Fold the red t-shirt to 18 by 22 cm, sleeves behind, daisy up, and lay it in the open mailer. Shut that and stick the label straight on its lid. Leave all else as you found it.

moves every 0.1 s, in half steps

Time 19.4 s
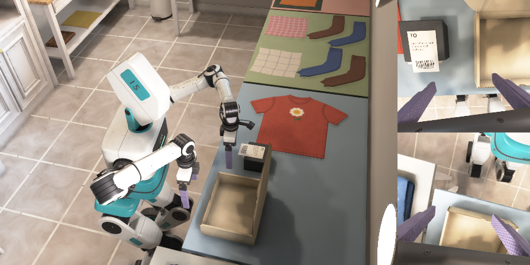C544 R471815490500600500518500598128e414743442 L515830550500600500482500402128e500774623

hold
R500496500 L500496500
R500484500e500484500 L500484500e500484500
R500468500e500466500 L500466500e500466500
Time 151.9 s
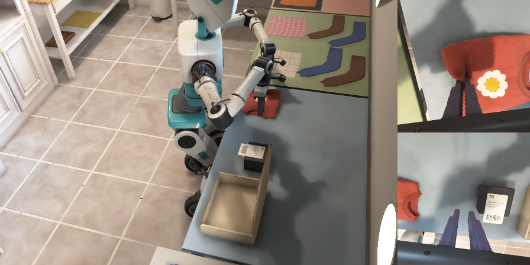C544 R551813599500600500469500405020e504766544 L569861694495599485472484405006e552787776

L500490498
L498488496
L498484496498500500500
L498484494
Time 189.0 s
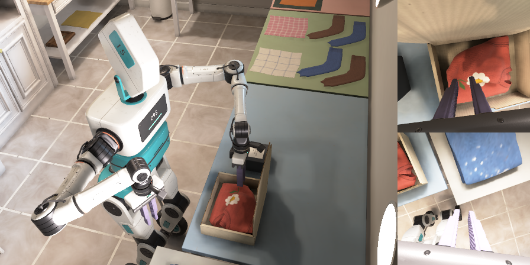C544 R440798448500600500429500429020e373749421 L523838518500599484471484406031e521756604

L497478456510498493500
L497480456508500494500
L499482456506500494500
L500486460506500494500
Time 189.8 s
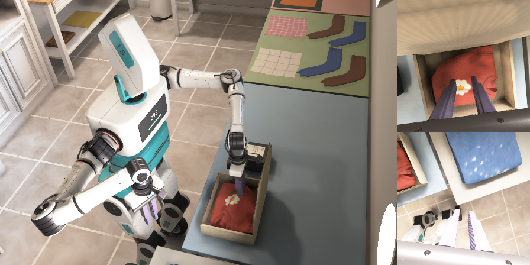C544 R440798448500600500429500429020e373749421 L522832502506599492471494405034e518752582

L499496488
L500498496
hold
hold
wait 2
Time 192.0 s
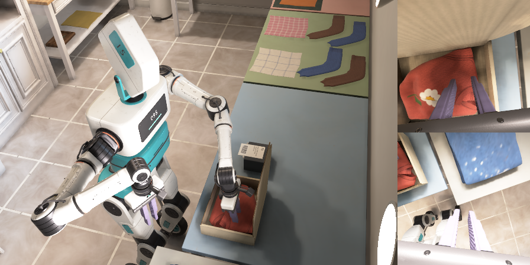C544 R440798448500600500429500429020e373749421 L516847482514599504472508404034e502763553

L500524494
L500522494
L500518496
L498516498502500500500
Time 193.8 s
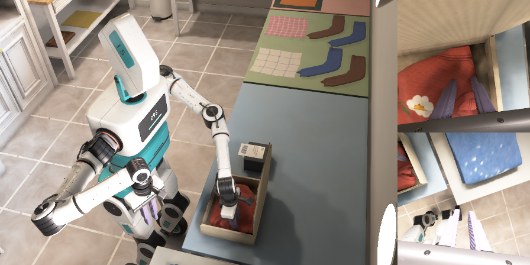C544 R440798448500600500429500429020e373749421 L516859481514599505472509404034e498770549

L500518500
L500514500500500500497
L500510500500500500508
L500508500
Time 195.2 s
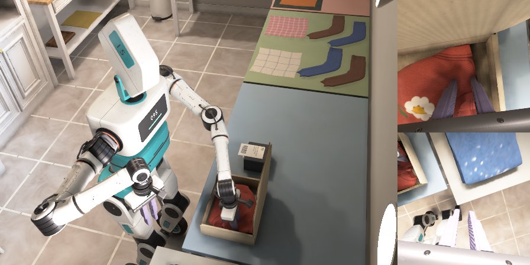C544 R440798448500600500429500429020e373749421 L516862482515599506472510405027e496772549

L500504504500500500494
L500504504502500500500
L500504502502500500500
L500504502502500500500
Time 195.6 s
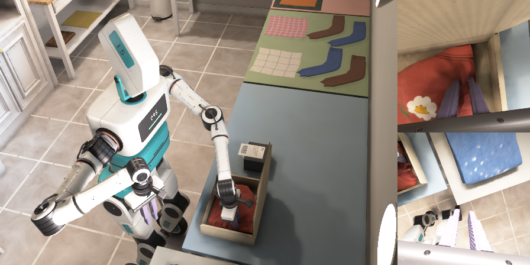C544 R440798448500600500429500429020e373749421 L516862482515599507472511405021e496772549

L500504504502500500492
L500504506e502510500
L500504506502500500500
hold
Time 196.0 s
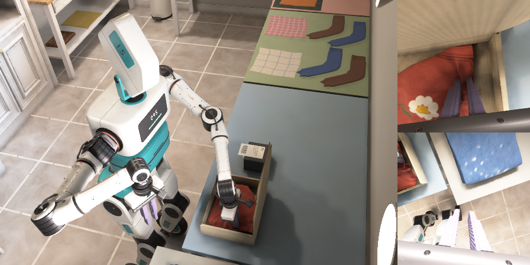C544 R440798448500600500429500429020e373749421 L517862483515599508472512405013e496773549

L502504506500500500493
L502504508500500500493
L502504508
L502504508
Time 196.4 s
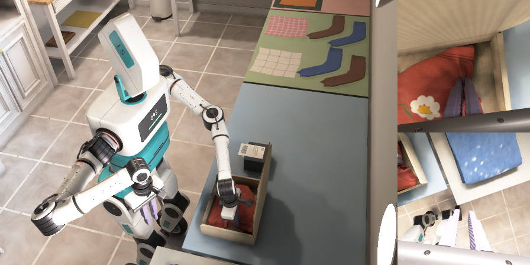C544 R440798448500600500429500429020e373749421 L517861484515598508471512405006e497773550

L502502508
hold
hold
L500504502
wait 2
L500500502
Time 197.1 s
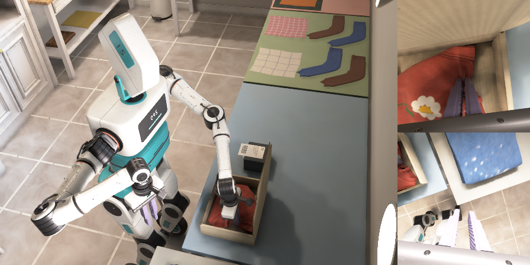C544 R440798448500600500429500429020e373749421 L517861485515598508471512405006e498772550

L500494504498500500500
L500490504496498502500
L500488502496498502500
L498484502494500502500
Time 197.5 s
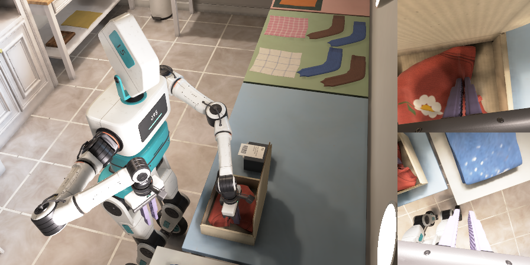C544 R440798448500600500429500429020e373749421 L517859485514599505472509405006e501771553

L500482504494502502500
L498480504494500502500
L496476504492500502500
L494470506490500503500
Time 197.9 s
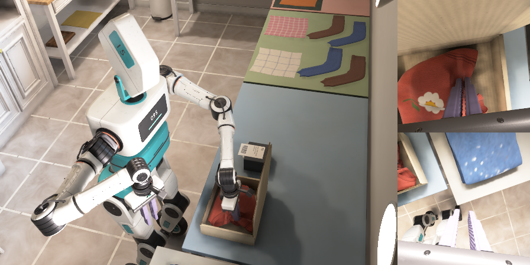C544 R440798448500600500429500429020e373749421 L516854486513599499471503404006e506767558

L495470508490500505500
L495470510490500505500
L493468512492502504500
L489468513492502504500
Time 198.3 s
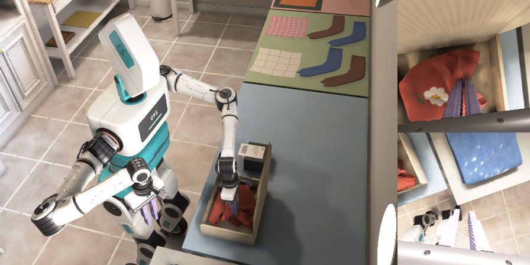C544 R440798448500600500429500429020e373749421 L515847489510599492470496405006e511763566

L487470515494500504500
L483472517496500504500
L483472517496500504500
L483474517496500504500
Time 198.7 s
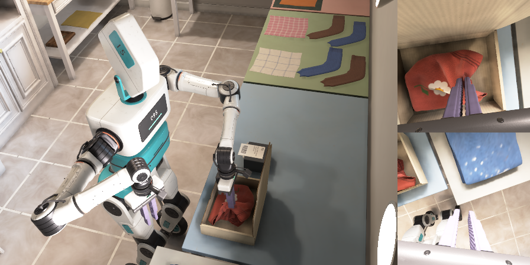C544 R440798448500600500429500429020e373749421 L511841492508599488471491405006e514759572

L483478517496500504500
L485482515496500504500
L487484513
L487486511498500502500
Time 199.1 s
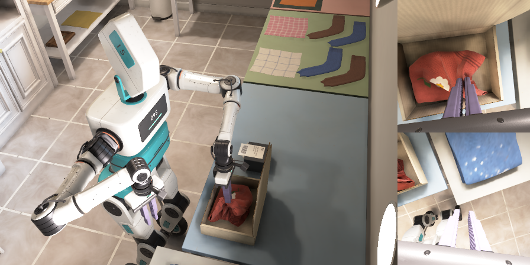C544 R440798448500600500429500429020e373749421 L508837495506599486471488405006e516757577

L489490509498500502500
L491492509498500502500
L492492506
hold
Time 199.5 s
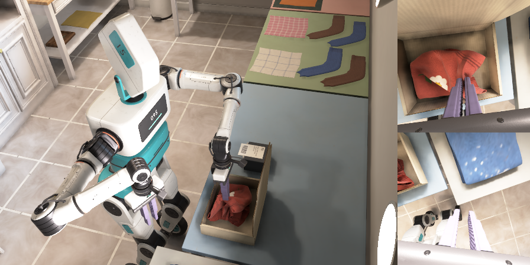C544 R440798448500600500429500429020e373749421 L506835497505599484471486405006e517756580

hold
L500500500
hold
hold
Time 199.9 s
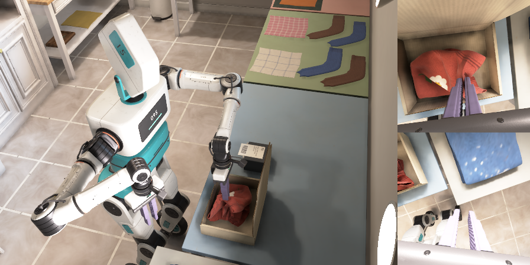C544 R440798448500600500429500429020e373749421 L506835497504599485471487405006e517756580

hold
hold
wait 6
L500494504498500500500
L502490506
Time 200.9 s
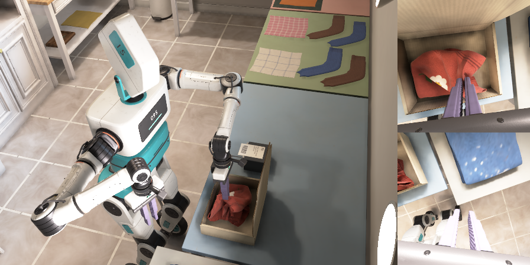C544 R440798448500600500429500429020e373749421 L506834497504599484471486405006e517756581

L504488508498500500500
L505486510498500502500
L507484510498500502500
L507482512498500500500
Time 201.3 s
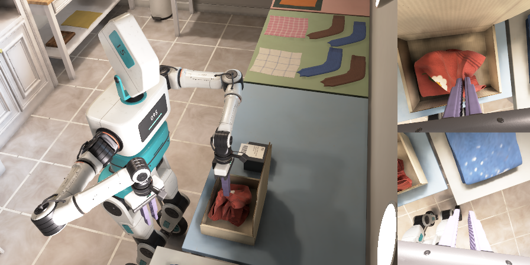C544 R440798448500600500429500429020e373749421 L507831499504598482471484406006e518754584

L509480513496500500500
L509478515496500502500
L511476519496500502500
L511474523496502502500
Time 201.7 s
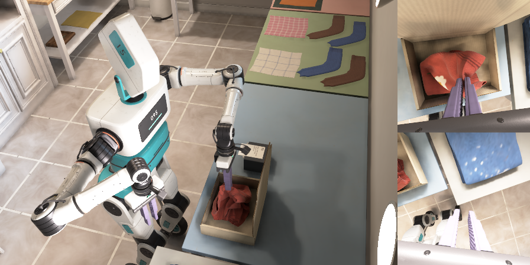C544 R440798448500600500429500429020e373749421 L509826503503598479471481406006e520753590

L514472525496500502500
L516470529494500502500
L518468531494500502500
L518468535494500502500
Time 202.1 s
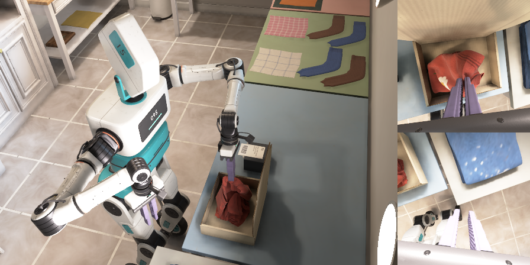C544 R440798448500600500429500429020e373749421 L513820509501597475471477407006e521751600

L518470537494500502500
L520470539494500502500
L523472541494500502500
L523472543492500502500
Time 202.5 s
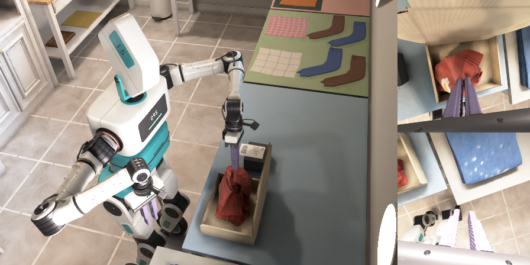C544 R440798448500600500429500429020e373749421 L518812519500595470471471409006e520750612

L523474543492500502500
L521476545492502502500
L523478543492502502500
L521482543494500502500
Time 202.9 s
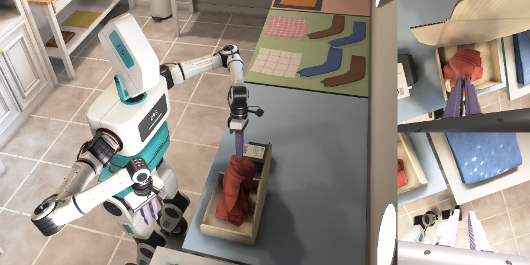C544 R440798448500600500429500429020e373749421 L523807528498593463471464411006e518751626

L521484541494500502490e483498551
L518484539494500502500
L516486535494500502500
L516488531496500502500
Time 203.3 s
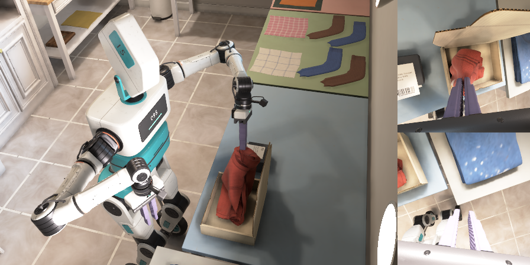C544 R440798448500600500429500429020e373749421 L526804537497591459472460413005e514751636

L514492527496500502500
L511492523
L509492521498500500500
L509494519496500500500
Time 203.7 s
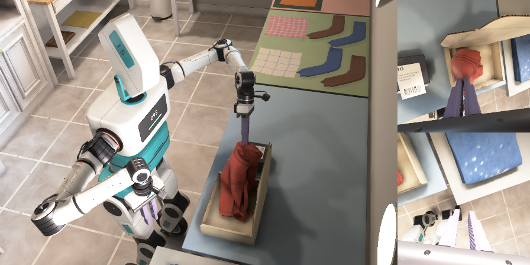C544 R440798448500600500429500429020e373749421 L529802542496590457472458414005e511752641

L509496517
L507496516498500502500
L505498510
hold
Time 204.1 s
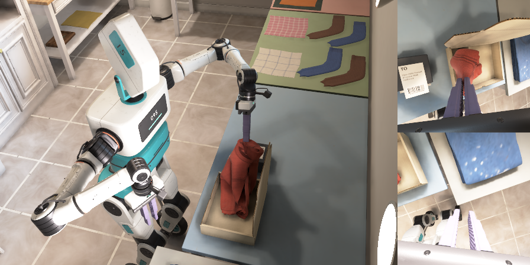C544 R440798448500600500429500429020e373749421 L530802544495590456472456414005e510753644

hold
hold
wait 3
R510500501500502500500
R520500505502506498500
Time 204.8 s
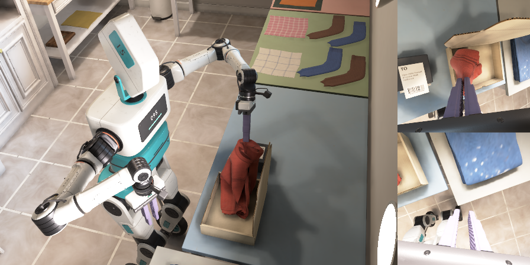C544 R441798449500600500428500430020e373749420 L530802544495590456472457414005e510753644

R524500504502508498500
R524502504500506498500
R528502506500506498500 L500498500
R530500506502508498500
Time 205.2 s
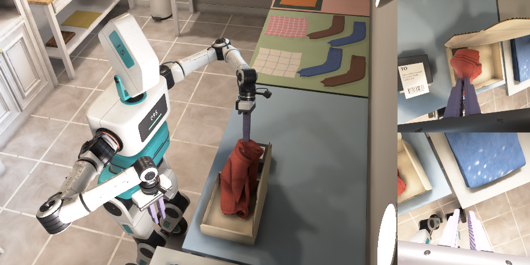C544 R447798450501600501425502434020e378746420 L530802544495590456472457414005e510753644

R535500508502510498500
R539502508502512498503 L500500500
R543504509502512496500
R545504509504514496504
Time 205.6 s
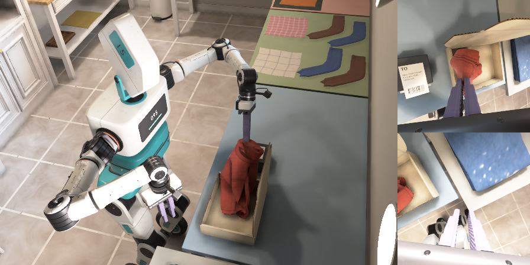C544 R456799452503600502419504441024e385742420 L530802544495590456472457414005e510753644

R549504511504514496500
R555506513502516496500
R559508514502518496500e546478505
R559508516504518494500e543478507 L500500500498500500500
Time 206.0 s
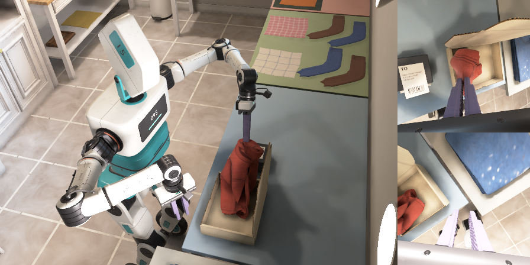C544 R466800454505600504413506451024e395738420 L530802544495590456472457414005e510753644

R561510518504520494500
R561512520504522494504
R563514520504522494500
R561514520504522494505
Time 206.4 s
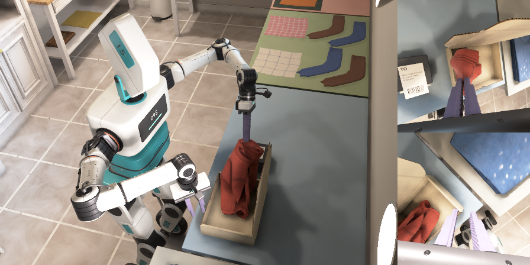C544 R482803459510599505406511468029e406735422 L530802544495589456472456415005e510753645

R560514522504524494500
R558516524504524494500
R556518527504524494500
R552520527506522494500
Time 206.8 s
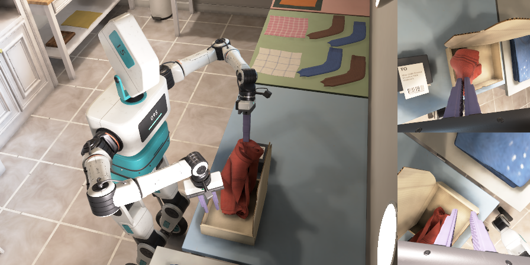C544 R494807465515599506402516486029e417734426 L530802544495589456472456415005e510753645

R548524525506520494500
R544528525504520494500
R542532525504518494500
R540536526504518496500e537502518
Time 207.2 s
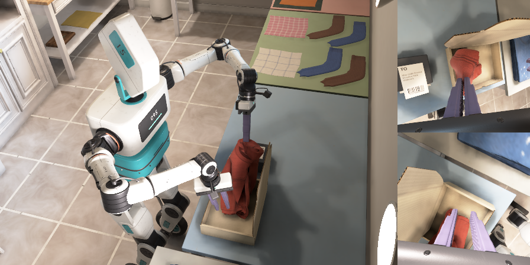C544 R502812470519598507402519499029e425736429 L530802544495589456472456415005e510753645

R538538524504516496500e537504518
R534538524504516496500
R527538522504514496500
R525538522504514496500
